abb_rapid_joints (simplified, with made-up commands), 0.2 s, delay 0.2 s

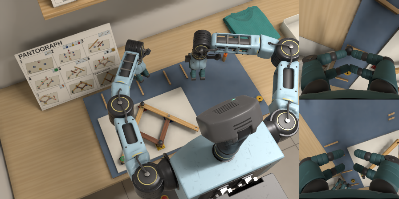R joints 97 41 -96 102 -86 87 80, 473 -147 993, 0 0 -100, -94 34 0, 18, tips 19 -17 109, 19 17 109, -19 17 109, -19 -17 109. L joints 83 4 -94 40 -91 81 -120, 607 77 897, 0 1 -100, -91 -41 -1, 7, tips 19 11 109, 19 -12 109, -19 -6 107, -19 6 107. Torso joints 717. Base. Camera -139 309 2242, 41 -16 -90, -39 -92 -1
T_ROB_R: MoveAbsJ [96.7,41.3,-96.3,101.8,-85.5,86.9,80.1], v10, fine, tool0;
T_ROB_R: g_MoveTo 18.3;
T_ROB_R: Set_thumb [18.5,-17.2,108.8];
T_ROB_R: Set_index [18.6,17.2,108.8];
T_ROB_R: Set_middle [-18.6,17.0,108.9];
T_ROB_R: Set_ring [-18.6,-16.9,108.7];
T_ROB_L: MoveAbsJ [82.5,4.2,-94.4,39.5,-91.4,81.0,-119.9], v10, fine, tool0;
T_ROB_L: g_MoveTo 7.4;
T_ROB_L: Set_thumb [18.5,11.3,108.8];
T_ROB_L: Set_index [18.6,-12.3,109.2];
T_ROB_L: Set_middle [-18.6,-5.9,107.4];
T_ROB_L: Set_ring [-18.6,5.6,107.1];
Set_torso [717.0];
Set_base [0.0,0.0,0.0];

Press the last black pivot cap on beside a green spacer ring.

T_ROB_R: MoveAbsJ [96.9,41.4,-96.1,101.8,-85.3,87.2,80.0], v150, fine, tool0;
T_ROB_R: g_MoveTo 18.1;
T_ROB_R: Set_thumb [18.5,-17.5,109.6];
T_ROB_R: Set_index [18.6,17.5,108.5];
T_ROB_R: Set_middle [-18.6,17.2,108.9];
T_ROB_R: Set_ring [-18.6,-16.5,107.9];
T_ROB_L: MoveAbsJ [82.7,4.4,-94.2,39.9,-91.5,81.3,-119.7], v150, fine, tool0;
T_ROB_L: g_MoveTo 0.0;
T_ROB_L: Set_thumb [18.5,6.1,105.6];
T_ROB_L: Set_index [18.6,-3.8,103.6];
T_ROB_L: Set_middle [-18.6,-0.8,103.7];
T_ROB_L: Set_ring [-18.6,0.5,103.4];
Set_torso [757.0];
Set_base [0.1,0.0,0.0];
